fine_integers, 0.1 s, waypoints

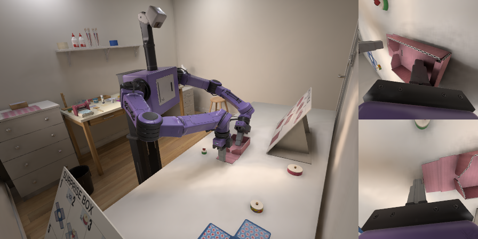R 494 -165 30, 0 0 -100, 25 97 0, 0. L 542 21 16, -9 -65 -76, 25 72 -65, 0. Camera 666 -903 552, -43 82 -37, 90 43 -9
49372,-16481,3028,3903,31154,-42,0,54163,2072,1630,-4188,-29135,10919,0

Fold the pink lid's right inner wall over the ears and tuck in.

49538,-16475,3001,3908,31170,-46,0,54158,2128,1009,-4201,-29182,10769,29
